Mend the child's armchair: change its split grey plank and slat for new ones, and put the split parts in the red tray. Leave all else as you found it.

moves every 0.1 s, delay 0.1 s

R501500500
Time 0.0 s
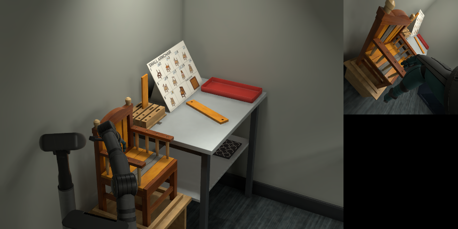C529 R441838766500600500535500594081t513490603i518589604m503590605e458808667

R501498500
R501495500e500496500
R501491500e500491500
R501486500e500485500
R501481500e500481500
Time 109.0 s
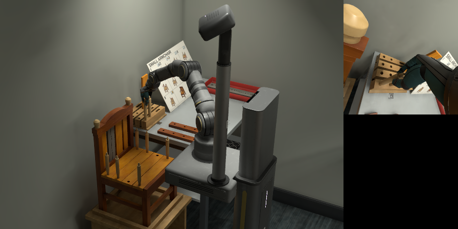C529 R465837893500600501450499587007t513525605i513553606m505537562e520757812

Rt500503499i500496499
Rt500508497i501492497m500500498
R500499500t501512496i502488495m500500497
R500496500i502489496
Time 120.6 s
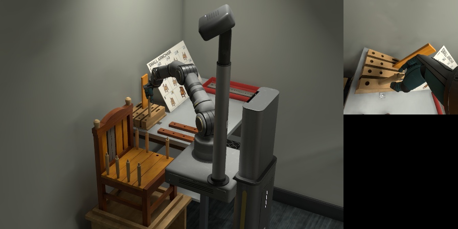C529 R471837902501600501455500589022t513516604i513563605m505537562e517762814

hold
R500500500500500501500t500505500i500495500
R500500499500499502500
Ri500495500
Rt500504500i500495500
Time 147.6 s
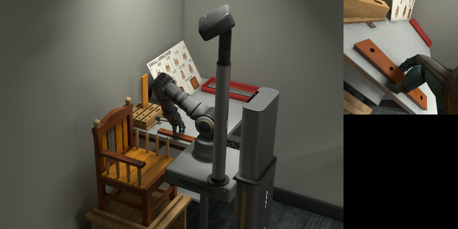C529 R508872869500600500549500587041t513511605i517565605m503565606e492766795

Rt500504500i500495500m500494500
Rt500504500i500495500m500499500
Rt500501500i500495500
Rt500502500i500499500m500498499
Rt500507499i500496499m500496499
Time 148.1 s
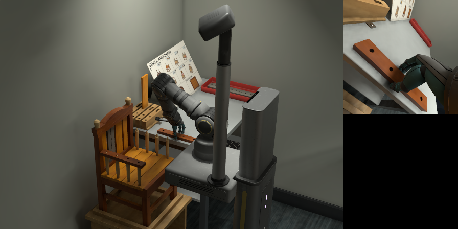C529 R508872869500600500549500587034t513514605i518560605m503560605e492766795

Rt501513498i500494499m500494499
Rt501513497i500493498
Rt501514497i500492498m500494498
hold
R501499501i500492498
R501494501
R501487501
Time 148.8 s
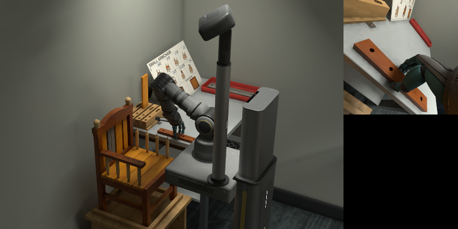C529 R509872870500600500549500587031t513515604i518559605m503559605e492766795

R500483500
R500483500
R500488500
hold
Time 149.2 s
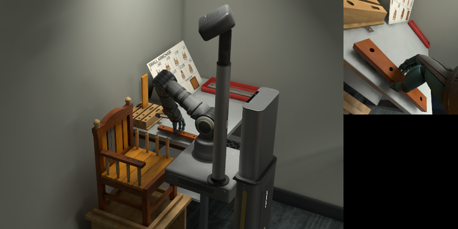C529 R509867870500600500549500587032t513515604i518559605m503559605e493762794

hold
hold
R492493497
R483486493
R472477488e503482483
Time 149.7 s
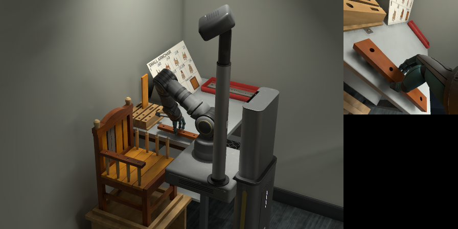C529 R508866869500600500549500587031t513515604i518559605m503559605e494760793

R465472485e504479480
R459469483e505479477
R456469481e503482477
R453473480499499499500
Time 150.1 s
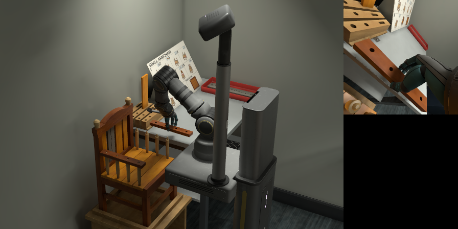C529 R497857864500600500549500587031t513515604i518559605m503559605e495754786

R453479480
R459492483499499499500
R468504488
R481514494
